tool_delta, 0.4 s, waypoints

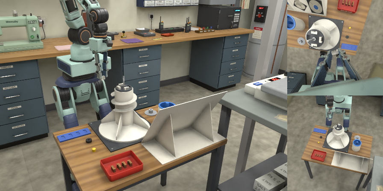R -203 404 1187, 0 100 0, -57 0 -82, 27. Base. Camera 737, 1 40 92, 100 -1 0

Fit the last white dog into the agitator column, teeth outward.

R539447451500500448488 B500500500
